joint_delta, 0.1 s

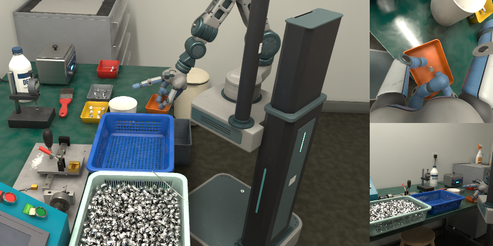R joints 75 -134 20 135 1 -5 91, 314 184 786, 26 42 -87, 84 -54 0, 34, tips 0 -26 157, 126 0 136, 0 27 158, 23 0 98. Torso joints 515. Camera -661 1126 1546, 56 -63 -53, -72 -69 6

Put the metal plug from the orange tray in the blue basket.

R500499500501500500500495t500507501i499500500m500496501r500500500
